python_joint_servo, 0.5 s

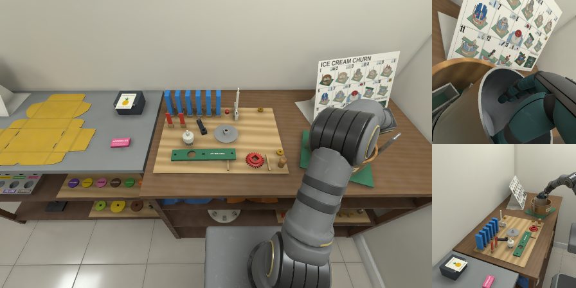R joints 13 37 -39 92 56 26 -42, 489 -353 977, 4 0 -100, 77 -63 3, 67, tips 9 -2 105, 18 68 106, 4 86 108. Torso joints 577. Base. Head 0 52. Camera 15 158 1542, 61 0 -79, 0 -100 0
arm.servo_j([0.220, 0.652, -0.672, 1.602, 0.978, 0.458, -0.734])
arm.gripper.move(0.067)
arm.move_thumb(0.009, -0.002, 0.105)
arm.move_index(0.018, 0.068, 0.106)
arm.move_middle(0.004, 0.086, 0.108)
torso.move(0.577)
base.move(0.000, 0.000, 0.000)
head.move(-0.001, 0.909)

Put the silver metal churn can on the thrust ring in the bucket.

arm.servo_j([0.240, 0.663, -0.644, 1.609, 1.002, 0.434, -0.761])
arm.gripper.move(0.081)
arm.move_thumb(0.012, -0.028, 0.094)
arm.move_index(0.018, 0.069, 0.105)
arm.move_middle(0.004, 0.107, 0.100)
head.move(-0.003, 0.908)
